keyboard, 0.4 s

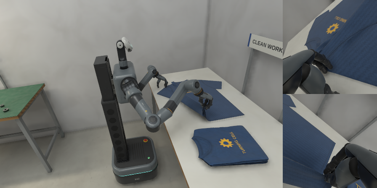R 371 727 989, -1 100 1, 99 0 14, 0, tips 15 38 123, 24 50 125, 6 51 124, -13 48 121. L 123 836 1537, -6 100 -1, -99 -6 -13, 59, tips 17 -9 124, 27 -84 125, 6 -84 125, -16 -84 121. Base. Camera 1655, -5 51 86, 99 11 0

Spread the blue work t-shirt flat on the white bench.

L> r2 x2
